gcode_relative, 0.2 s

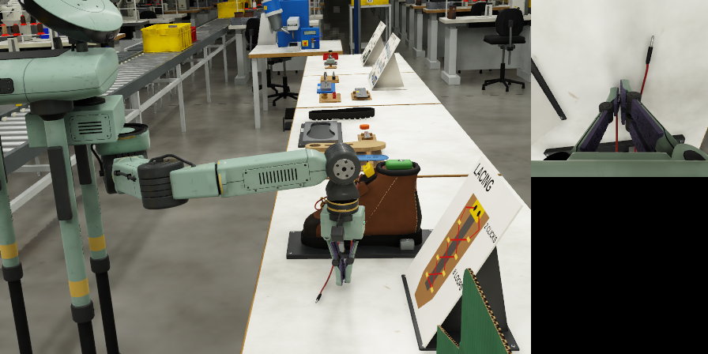R 705 -379 33, 2 5 -100, -94 33 0, 2. Base. Camera 463 -1659 647, 7 95 -29, 100 -8 -5

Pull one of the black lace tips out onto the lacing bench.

G91 G1 X3.9 Y9.9 Z-7.7 A-0.1 B-0.1 C-0.1 S0.2
